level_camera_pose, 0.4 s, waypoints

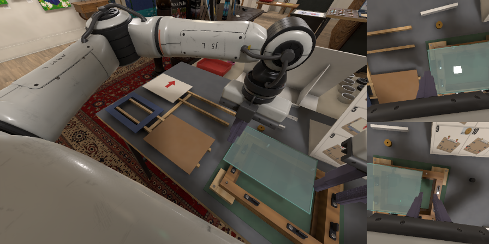R 338 339 76, 2 100 0, 79 -1 -61, 33. L 148 340 224, -2 100 1, 80 2 -60, 0. Base. Camera 422, 0 77 64, 100 0 0
R584585269502600500579499439033 L537585306498600501580502440000 B500500500

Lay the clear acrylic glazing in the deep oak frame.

R588587260500600500579500439034 L543587295500600499580500439000
